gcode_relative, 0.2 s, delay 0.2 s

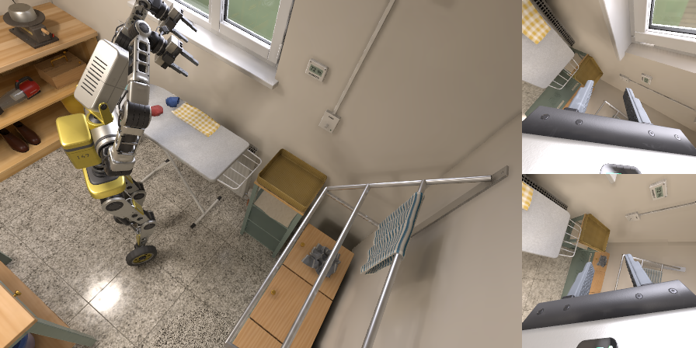R 409 -83 1507, 74 -27 -61, 58 -21 79, 56. L 493 146 1507, 74 -27 -62, 58 -22 79, 55. Base. Camera 81 -1016 2195, 41 44 -80, 86 -47 18

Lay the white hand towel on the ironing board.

M100 (base) -15.3 1.0 -7.3
